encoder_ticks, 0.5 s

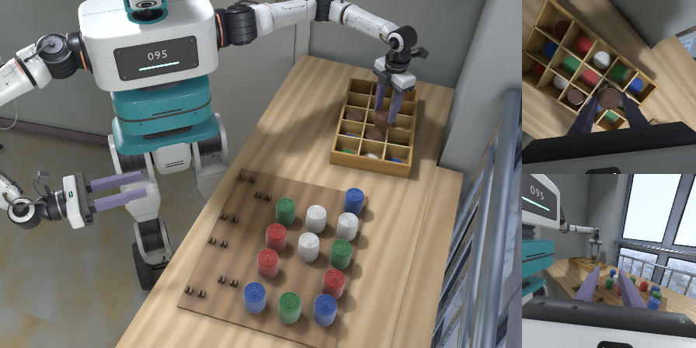R joints 66 69 -90 102 -1 58 -114, 398 -115 1040, -3 100 0, 100 3 0, 44. L joints 112 115 -105 94 -98 95 82, 223 648 923, 0 -1 -100, 98 20 0, 55. Torso joints 379. Base. Camera 1249 -84 1935, -65 21 -73, 31 95 0
2798,2829,1019,3214,2038,2708,751,44,3319,3352,852,3120,932,3133,2983,55,379,0,0,2048

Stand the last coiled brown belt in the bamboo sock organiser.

2800,2830,1020,3216,2038,2707,753,44,3290,3387,922,2901,903,3136,2723,50,377,0,0,2048
